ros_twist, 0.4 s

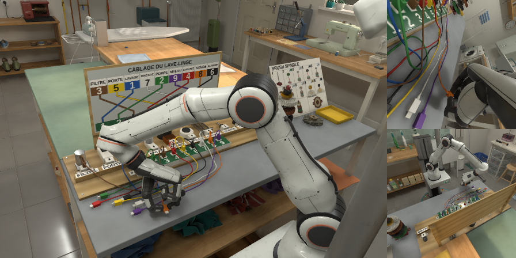R 405 254 26, -41 9 -91, -18 -98 -2, 2, tips 24 49 154, 26 81 157, 9 64 89, -14 61 80, -31 59 73. Base. Camera -167 578 727, 70 -50 -51, -55 -83 6

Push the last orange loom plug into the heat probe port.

twist: {linear: {x: -0.010, y: -0.059, z: -0.003}, angular: {x: -0.06, y: -0.01, z: 1.20}}
gripper: {position: 0.000}
thumb: {thumb_x: 0.000, thumb_y: 0.000, thumb_z: 0.000}
index: {index_x: 0.000, index_y: 0.000, index_z: 0.000}
middle: {middle_x: 0.000, middle_y: 0.000, middle_z: 0.000}
ring: {ring_x: 0.000, ring_y: 0.000, ring_z: 0.000}
little: {little_x: 0.000, little_y: 0.000, little_z: 0.000}
cmd_vel: {linear: {x: 0.000, y: 0.000}, angular: {z: 0.000}}
